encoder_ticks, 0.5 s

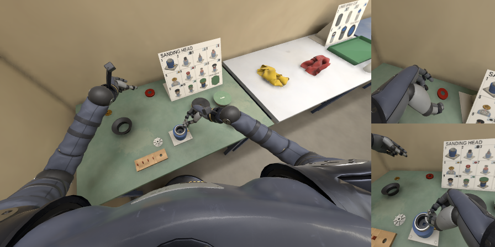R joints 11 42 -38 123 41 -49 54, 425 -63 153, -11 63 -77, 99 16 -1, 0, tips 14 36 124, 16 56 126, 6 45 63, -10 42 56, -22 42 51. L joints 25 34 -28 110 10 -66 100, 629 201 242, 53 -53 -66, -71 -71 0, 40, tips 15 -9 124, 15 -84 125, 6 -43 74, -10 -40 66, -21 -39 60. Torso joints 856. Base. Camera 115 -10 690, 48 -7 -87, -14 -99 0
2175,2530,1619,3447,2517,1495,2662,0,14,36,124,16,56,126,6,45,63,-10,42,56,-22,42,51,2336,2439,1728,3303,2166,1303,3186,40,15,-9,124,15,-84,125,6,-43,74,-10,-40,66,-21,-39,60,856,0,0,2048

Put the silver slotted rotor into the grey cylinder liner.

2195,2468,1585,3427,2486,1452,2675,0,16,47,121,18,44,121,6,45,63,-10,42,56,-21,42,51,2336,2438,1728,3303,2166,1302,3187,40,14,-9,124,15,-84,125,6,-43,74,-10,-41,66,-21,-39,60,856,0,0,2048
